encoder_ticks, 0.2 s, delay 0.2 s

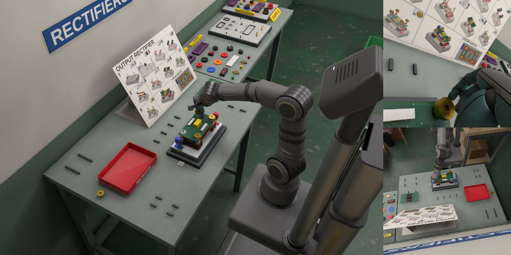R joints 21 0 11 117 -34 37 56, 462 -118 104, -1 0 -100, 73 -69 -1, 20, tips 13 16 90, 14 62 91, 5 36 62. Torso joints 420. Base. Camera -10 775 1032, 35 -61 -71, -87 -49 0
2288,2043,2175,3384,1666,2464,2685,20,13,16,90,14,62,91,5,36,62,420,0,0,2048

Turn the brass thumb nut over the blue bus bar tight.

2307,2041,2055,3386,2282,2379,1685,20,13,16,90,14,62,91,6,37,61,420,0,0,2048
